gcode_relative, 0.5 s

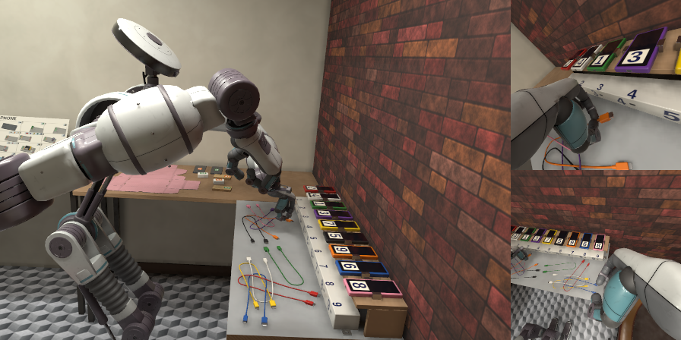R 452 -488 417, -34 50 -80, 90 -7 -42, 9, tips 24 37 133, 26 79 135, 8 54 93. L 637 147 54, 4 2 -100, -59 -81 -4, 0, tips 22 -48 134, 29 -64 135, 9 -55 87. Base. Camera 435 -1366 707, 4 96 -28, 100 -2 6

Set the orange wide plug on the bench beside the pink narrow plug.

T1 G91 G1 X0.0 Y0.0 Z0.0 A0.0 B0.0 C0.0 S9.4
T2 G91 G1 X-0.2 Y63.3 Z10.1 A0.0 B0.5 C31.7 S0.0
T2 M100 (middle) 0.0 0.1 1.2
